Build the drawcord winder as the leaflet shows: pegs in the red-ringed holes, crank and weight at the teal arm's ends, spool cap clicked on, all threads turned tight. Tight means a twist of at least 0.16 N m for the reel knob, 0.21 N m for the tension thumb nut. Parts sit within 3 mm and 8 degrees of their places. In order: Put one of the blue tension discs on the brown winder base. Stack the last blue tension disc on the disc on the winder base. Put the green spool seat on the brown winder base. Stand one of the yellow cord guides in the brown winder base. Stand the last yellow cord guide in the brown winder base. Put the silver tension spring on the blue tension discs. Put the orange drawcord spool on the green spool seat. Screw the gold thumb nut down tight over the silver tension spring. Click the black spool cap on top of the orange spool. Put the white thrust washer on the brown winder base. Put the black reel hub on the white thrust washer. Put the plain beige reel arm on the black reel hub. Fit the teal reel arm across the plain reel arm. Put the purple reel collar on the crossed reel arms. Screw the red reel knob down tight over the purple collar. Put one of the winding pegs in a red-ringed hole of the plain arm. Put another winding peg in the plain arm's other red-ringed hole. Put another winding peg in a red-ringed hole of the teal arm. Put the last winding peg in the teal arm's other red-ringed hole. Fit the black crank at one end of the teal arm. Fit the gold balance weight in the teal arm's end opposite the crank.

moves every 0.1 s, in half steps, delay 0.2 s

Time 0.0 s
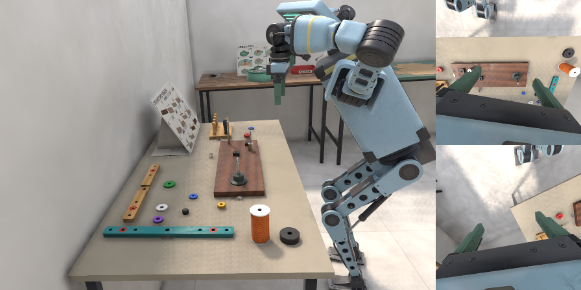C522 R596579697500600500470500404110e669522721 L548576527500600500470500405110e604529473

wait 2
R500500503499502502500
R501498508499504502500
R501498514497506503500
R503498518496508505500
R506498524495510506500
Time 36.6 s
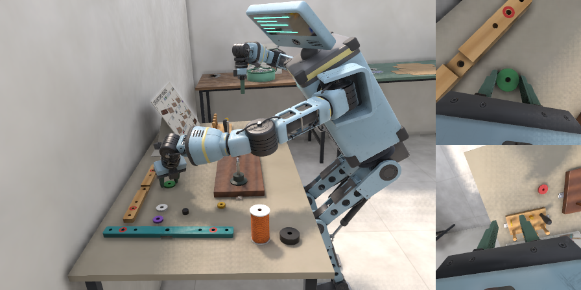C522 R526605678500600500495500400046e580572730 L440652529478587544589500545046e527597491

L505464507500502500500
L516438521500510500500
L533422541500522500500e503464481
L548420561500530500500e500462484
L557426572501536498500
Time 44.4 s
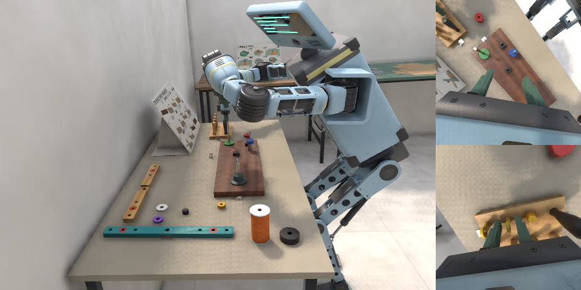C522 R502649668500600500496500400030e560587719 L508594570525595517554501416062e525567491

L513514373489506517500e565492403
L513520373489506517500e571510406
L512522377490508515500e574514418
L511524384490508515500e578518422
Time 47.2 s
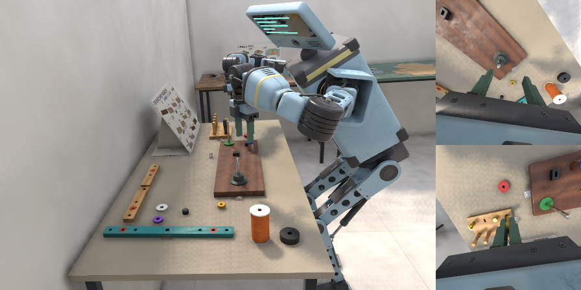C522 R514616633500600500496500400006e544573704 L515604511500600500545500411062e561571453

R536538389e447512417
R532546394500500500500
R528558411
R522566430
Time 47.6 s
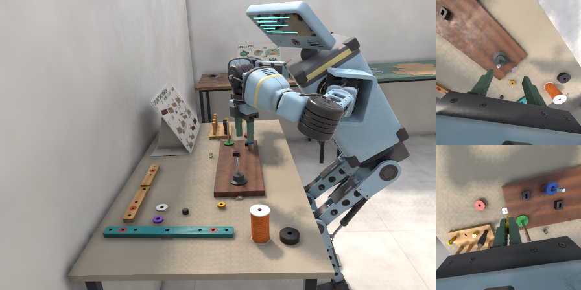C522 R522623609500600500496500400006e532575686 L515604511500600500545500411062e561571453

R512560458
R506546484
R503528497
R500514500500500500500
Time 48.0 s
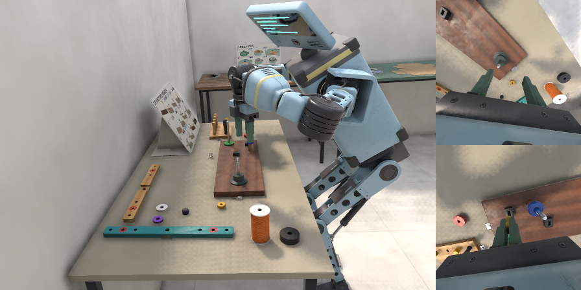C522 R526636598500600500496500400006e529582677 L515604511500600500545500411062e561571453

R499506502
hold
R500502500
hold
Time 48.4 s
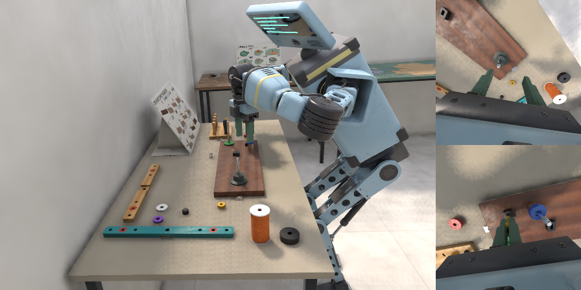C522 R526638599500600500496500400006e529584677 L515604511500600500545500411062e561571453

R500500500
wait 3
R500502500500500497500
R500506500501500496500
R500508500
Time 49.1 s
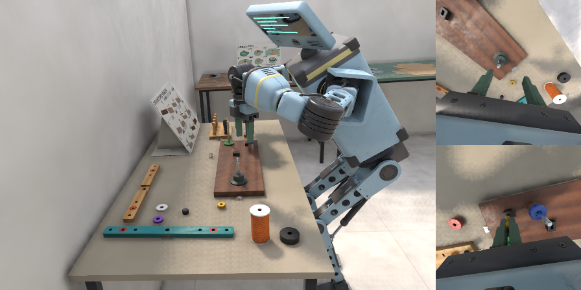C522 R526638599501600500496500400006e529584677 L515604511500600500545500411062e561571453

R500508500
R500508500
R500510500
R500510500
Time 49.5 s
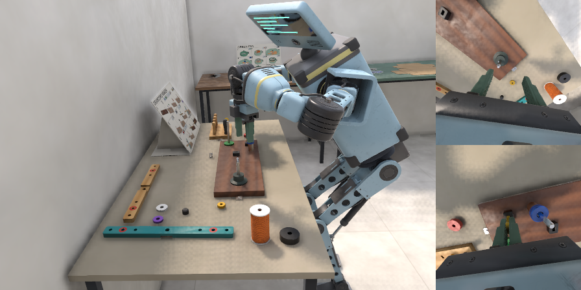C522 R526640599502600500496500400006e529585677 L515604511500600500545500411062e561571453

R500510500
R500510500
R500510500
R500510500
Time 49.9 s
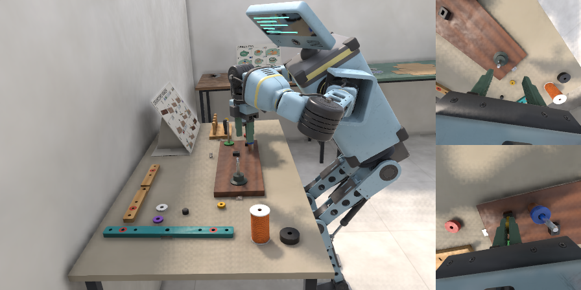C522 R526642598502600500496500400006e529586676 L515604511500600500545500411062e561571453

R500508500
hold
hold
R500500500500500500524
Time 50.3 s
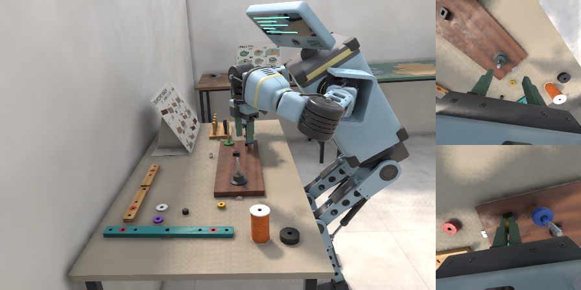C522 R526644598502600500496500400006e529587676 L515604511500600500545500411062e561571453

hold
hold
hold
R500490500
R500466503
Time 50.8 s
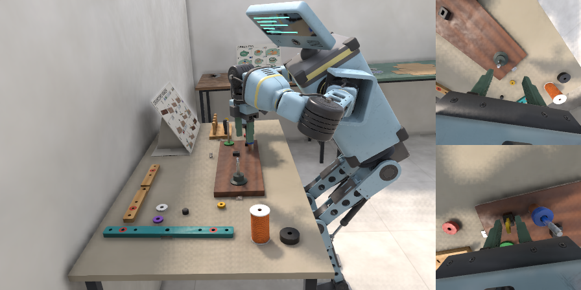C522 R526644598502600500496500400030e529587676 L515604511500600500545500411062e561571453

R498440512
R491422529
R486420554
R480432580500500500500e530460570
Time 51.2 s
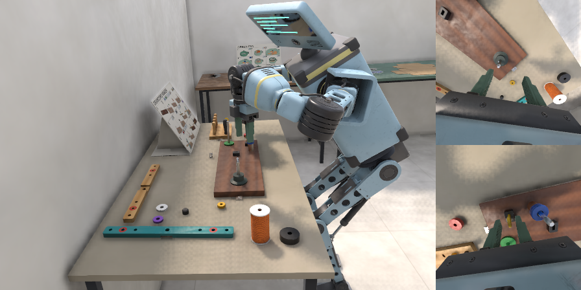C522 R525634600502600500496500400030e530581679 L515604511500600500545500411062e561571453

R475448599e543470586
R470466611500500500500e552482588
R472482615
R470494616
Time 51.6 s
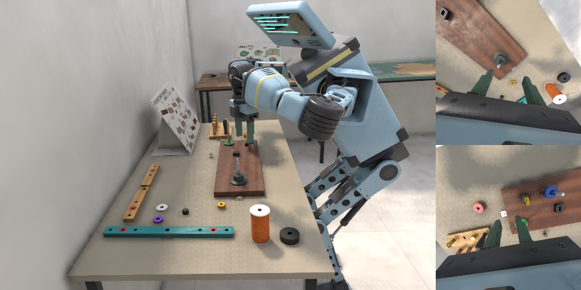C522 R520621619501600500495500400030e538574697 L515604511500600500545500411062e561571453

R470504616500500503500
R469514618
R470524616e563510555
R470532613e560510547
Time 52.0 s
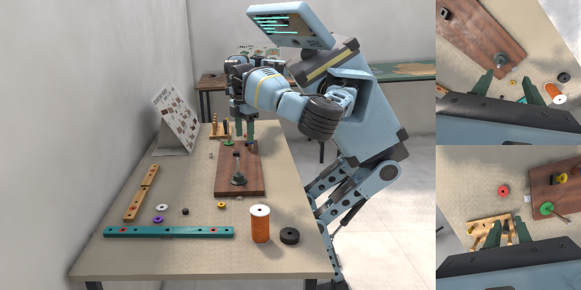C522 R513620645500600500496500400030e552576714 L515604511500600500545500411062e561571453

R470542608502500501500e551510535
R473558600e547520529
R478570586e533524520
R485578558502500501500e519524511
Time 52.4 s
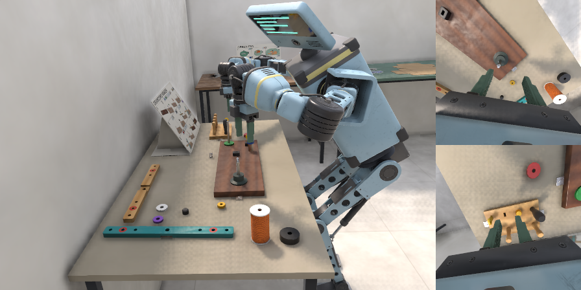C522 R505628669500600500496500400030e564579722 L515603511499600500545500411062e561570453

R490572534
R497558513
R500540503
R498522499
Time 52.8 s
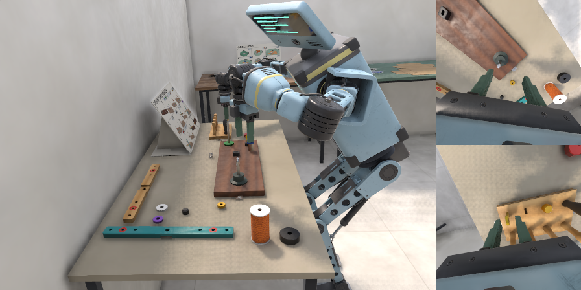C522 R502644681500600501496501400030e567584724 L515604511499600500545500411062e561571453

R500510497
R501504498
hold
hold
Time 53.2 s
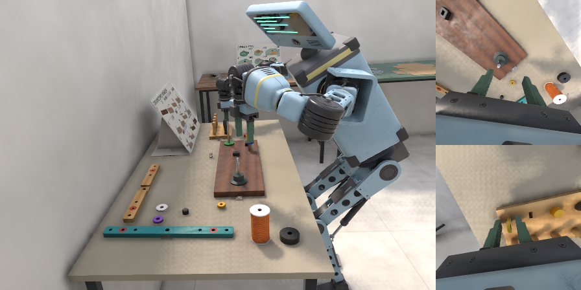C522 R502649680500600501496501400030e567585724 L515604511500600500545500411062e561571453

R498500499500500500470
hold
hold
hold
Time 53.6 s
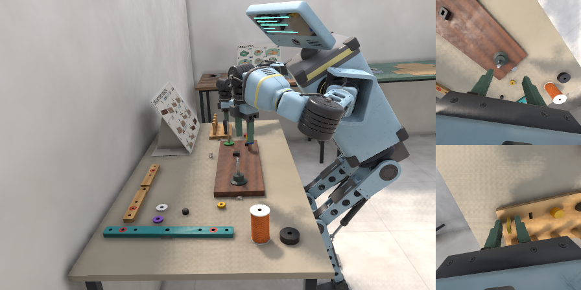C522 R502649680500600501496501400013e567585724 L515604511500600500545500411062e561571453

R500498500
R500476500
R501448496
R503424481
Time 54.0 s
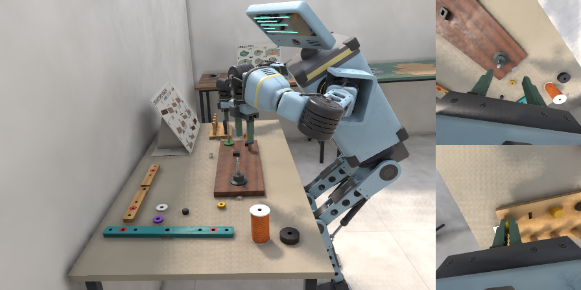C522 R502648680500600501496501400006e567585724 L515604511500600500545500411062e561571453

R501408464
R503408440
R504416420e455468473
R504428404e446466462
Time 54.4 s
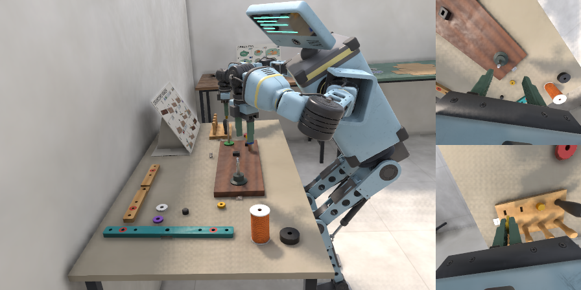C522 R503630675499600501496501400006e563579722 L515604511500600500545500411062e561571453

R505438395498500499500e439468451
R506450387
R505460385
R505466382
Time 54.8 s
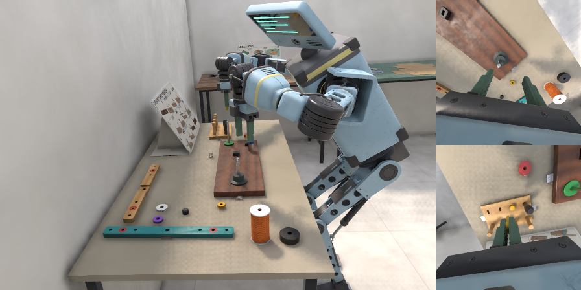C522 R504615653500600501496501400006e550572712 L515604511500600500545500411062e561571453

R506474380
R505484379e443482416
R505490379498500499500e448482409
R505498379e453488403
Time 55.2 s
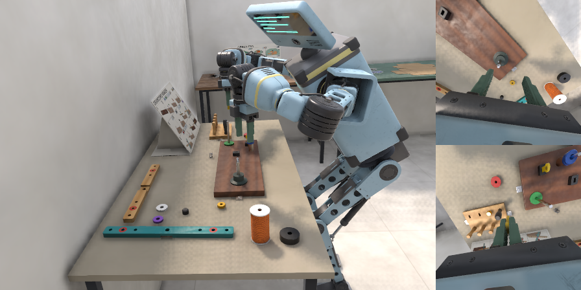C522 R506608627500600501496501400006e537568694 L515604511500600500545500411062e561571453

R505508379e460492401
R506522380
R505534385
R503554393
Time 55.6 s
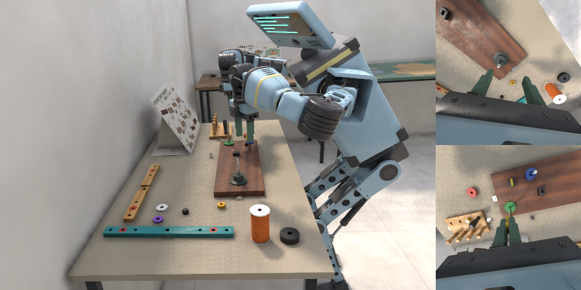C522 R508609600501600500496501400006e528567671 L515604511500600500545500411062e561571453

R503572406
R503586432
R500596456
R500582479
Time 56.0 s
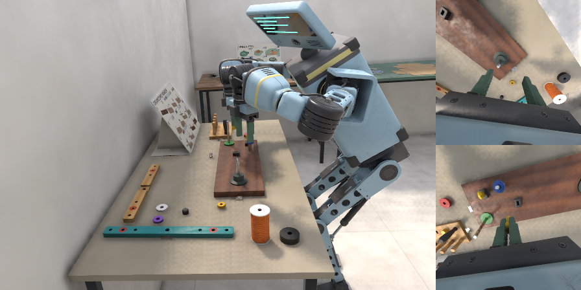C522 R510622577501600500496500400006e525574653 L515604511500600500545500411062e561571453

R500556494500500500500
R499532502
R499516502
R500506500
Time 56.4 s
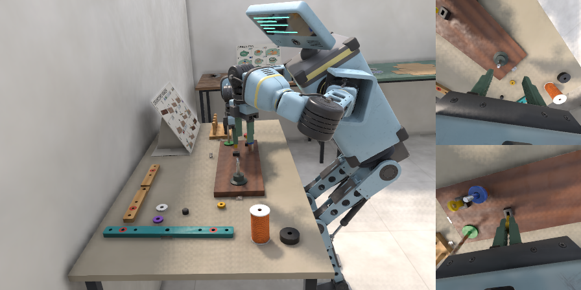C522 R510637573501600500496500400006e525581650 L515604511500600500545500411062e561571453

R500502500
hold
hold
hold
R500502500
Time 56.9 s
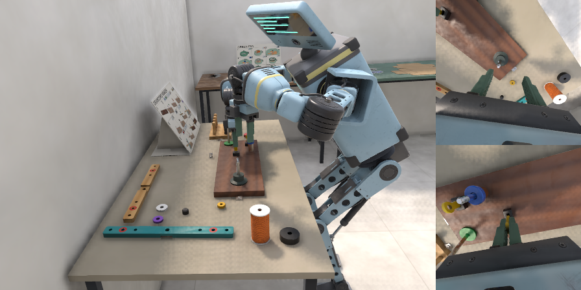C522 R510638573501600500496500400006e525582650 L515604511500600500545500411062e561571453

R502504501
R503506500
R501506498
R500508500
R500510500
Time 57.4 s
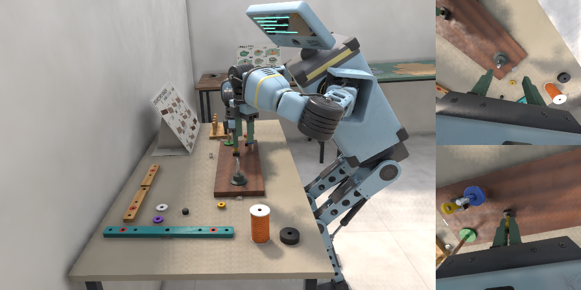C522 R511639573501600500496500400006e525582650 L515604511500600500545500411062e561571453

R500510500
R500510500
R500510500
R500510500
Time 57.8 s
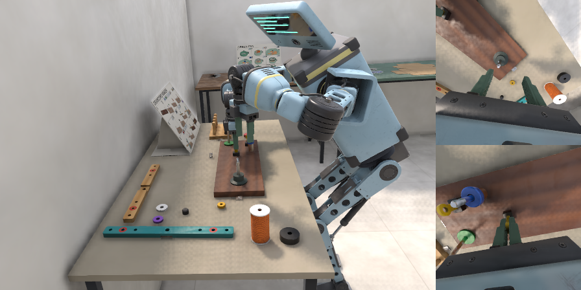C522 R511642573500600500496500400006e525583650 L515604511500600500545500411062e561571453

R500510500
R500510500
R500508500
hold
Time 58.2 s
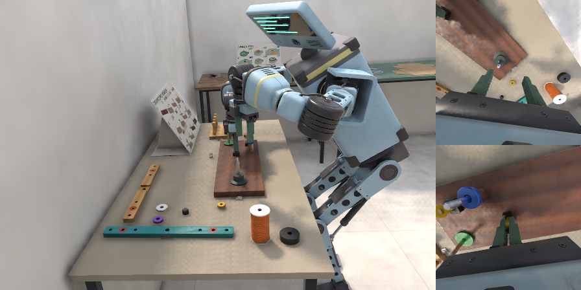C522 R511644573501600500496500400006e525585650 L515604511500600500545500411062e561571453

hold
R500502500500500500514 L500500500500500500477
hold
hold
hold
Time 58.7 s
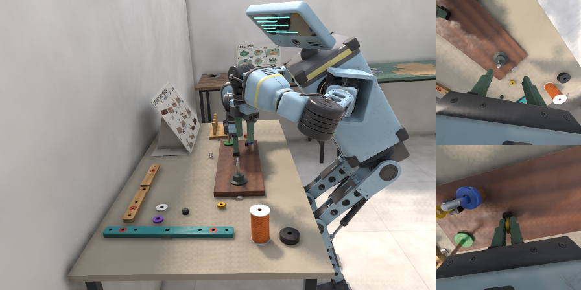C522 R511644573501600500496500400020e525585650 L515604511500600500545500411062e561571453

hold
hold
hold
hold
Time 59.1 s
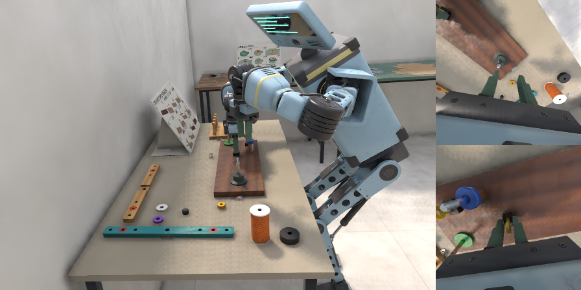C522 R511644573501600500496500400020e525585650 L515604511500600500545500411039e561571453

R500490500
R500468500
R502446504500502500500 L496502507500502500500
R504432517 L488508527500504500500
R506428536500506500500 L478516552500506500500
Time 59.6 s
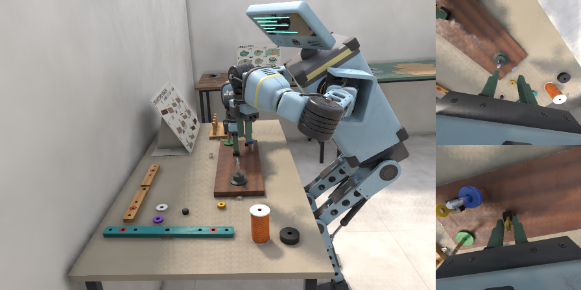C522 R511640573501600500496500400020e525581650 L515604511499600500545500411039e560571453

R509432565500510500500 L467524577500510500500
R515440588500512500500 L460530592500512500500
R519450602500514500500e519470599 L457534597500514500500
R519458608501516498500 L456534599500514500500
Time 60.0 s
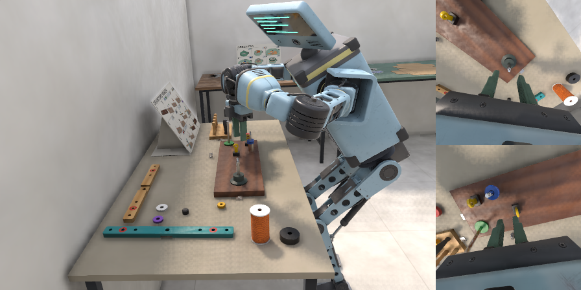C522 R512624584500600500490500401020e526574664 L509608524500600500540500408039e546572463

R520466610501516498500 L458536600502514501500e432508581
R518472612501516498500 L459538599502512501500e439508585
R520474613501516498500 L457540597502512501500e445514587
R520478613501516498500 L456544596500514503500e452516588
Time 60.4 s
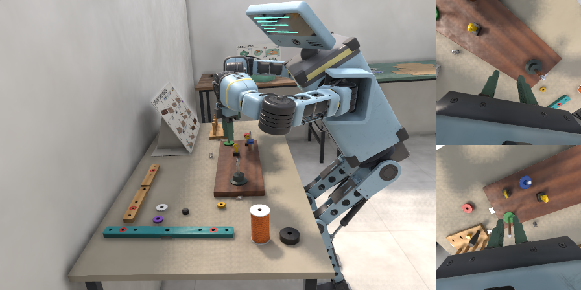C522 R516616608500600500478500402020e533569687 L499616546500600500530500405039e531573480

R520480613500516500500 L456546596500514503500e457518595
R520480613500516500500 L459548593502512501500e464520595
R521484615501518498500 L460554592500512500500
R520484613501516498500 L463560581502512501500
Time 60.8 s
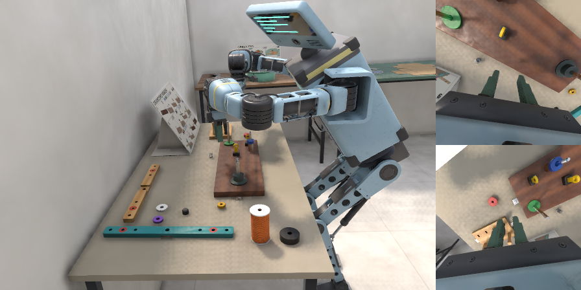C522 R519610633499600500466500406020e548569708 L489626567500600500520500402039e521578500

R519486615500516500500 L470562566502510501500
R520488610500516500500 L478560544500506503500
R519490602503516500500 L489548522
R515492588503514500500e571502536 L496534505
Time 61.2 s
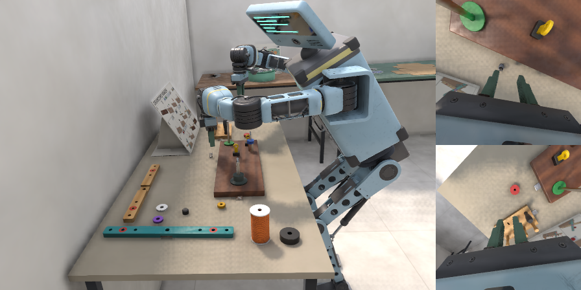C522 R523607659499600500454500411020e567571724 L482639584501600500513500401039e518585517

R510494569500510500500e557500522 L498520499
R507498545500506500500e535500511 L498508499
R505500519
hold
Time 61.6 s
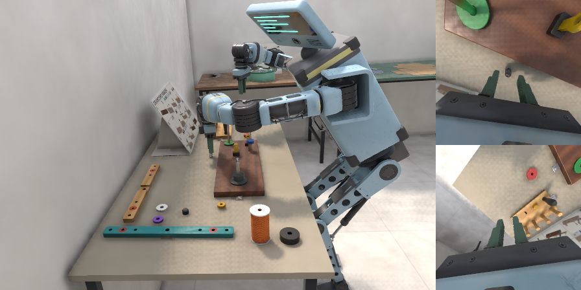C522 R526606676500600500446500416020e580571730 L481645586499600500512500401039e518587518

hold
hold
L500502500
hold
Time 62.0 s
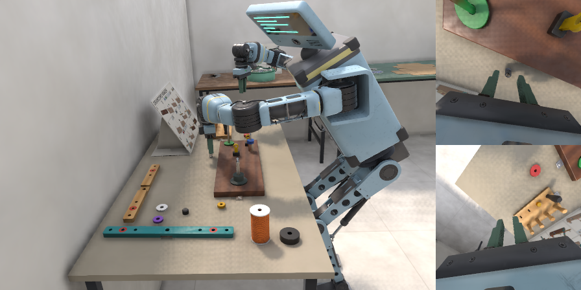C522 R526605678500600501446500416020e580571730 L481645585499600500512500401039e518587518

hold
L500514500
L500526500
L500530500e500508503
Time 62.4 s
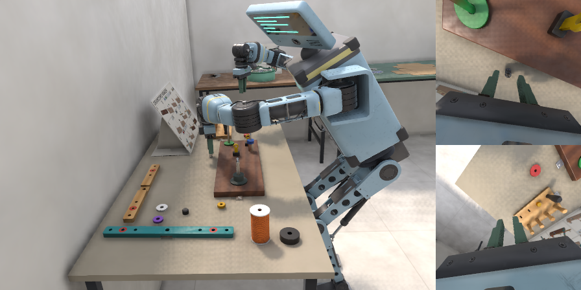C522 R526605678500600501446500416020e580571730 L481647585499600500512500401039e518588518

L497524500
L499514502
hold
L500500500
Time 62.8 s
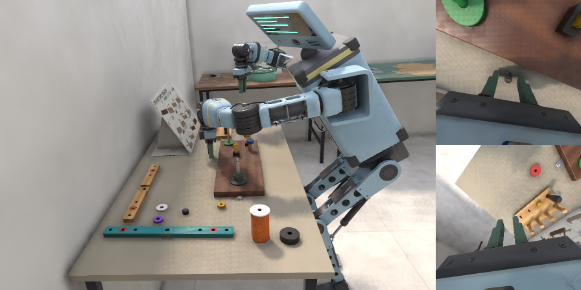C522 R526605678500600501446500416020e580571730 L481652586500600500512500401039e518590519

hold
L498498499500502500461
hold
L500500500
hold
